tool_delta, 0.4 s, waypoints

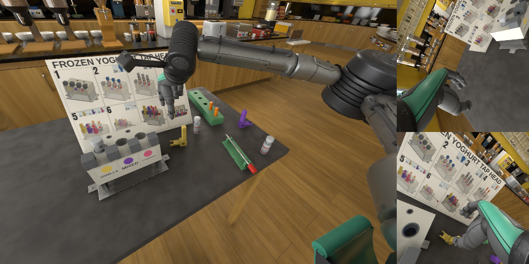R -79 260 400, -2 100 2, -37 -2 93, 58, tips 14 10 125, 24 83 125, 7 83 125, -10 40 66, -22 39 60. L -461 210 82, -26 96 1, 5 2 -100, 38, tips 15 -20 124, 24 -73 125, 6 -73 126, -10 -40 66, -21 -39 59. Base. Head -22 33. Camera 428, 4 66 75, 100 -6 0

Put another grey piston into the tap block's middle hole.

R383540555502500479501t500500500i500500500m500500500r500500500l500500500 L501500501500500500500t500501500i500500500m500500500r500500500l500500499 B500500500
